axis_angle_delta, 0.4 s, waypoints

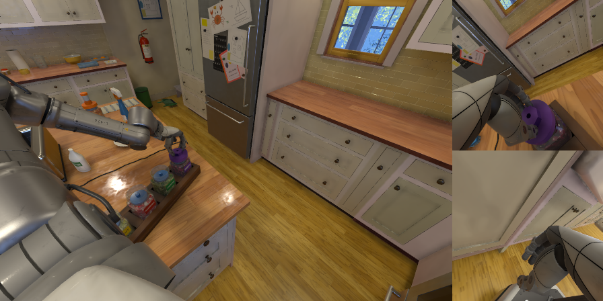R -20 -318 472, 0 0 -100, -93 -37 0, 30, tips 15 28 134, 25 74 135, 6 74 135, -11 74 131. L 493 583 1083, -1 0 -100, -100 -2 1, 31, tips 15 -28 134, 25 -75 135, 6 -74 135, -11 -44 64. Base. Head 35 40. Camera 121 52 1600, 63 44 -64, 57 -82 0

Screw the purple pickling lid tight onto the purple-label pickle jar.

right position: 0.0 0.0 0.0; rotation: 0.77 -0.64 -0.05 0.1; gripper: 3.0; thumb: 0.0 0.0 0.0; index: 0.0 0.0 0.0
left position: 0.1 0.1 0.0; rotation: -0.01 -0.01 -1.00 22.3; gripper: 1.6; thumb: 0.4 -3.9 -1.7; index: -0.2 1.9 -0.6; middle: 0.0 1.9 -0.8; ring: 0.0 -0.1 -0.3
base: 0.0 0.0 0.0
